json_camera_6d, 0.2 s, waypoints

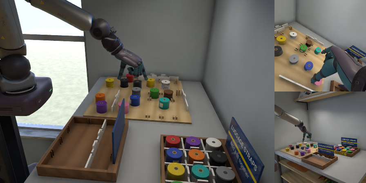R -19 -60 883, 1 82 57, 100 3 -7, 68, tips 15 -10 124, 16 104 124, 6 44 74, -10 40 66, -21 39 59. Base. Camera 455, 2 -91 -41
{"arm": {"position": [-0.019, -0.060, 0.883], "rotation": [0.078, -0.566, 0.821, 0.997, 0.033, -0.072], "gripper": 0.068, "thumb": [0.015, -0.010, 0.124], "index": [0.016, 0.104, 0.124], "middle": [0.006, 0.044, 0.074], "ring": [-0.010, 0.040, 0.066], "little": [-0.021, 0.039, 0.059]}, "base": [0.000, 0.000, 0.000]}

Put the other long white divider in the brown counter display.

{"arm": {"position": [0.009, -0.077, 0.952], "rotation": [0.078, -0.636, 0.768, 0.997, 0.031, -0.075], "gripper": 0.068, "thumb": [0.015, -0.010, 0.124], "index": [0.016, 0.104, 0.125], "middle": [0.006, 0.044, 0.074], "ring": [-0.010, 0.040, 0.066], "little": [-0.021, 0.039, 0.060]}, "base": [0.000, 0.000, 0.000]}
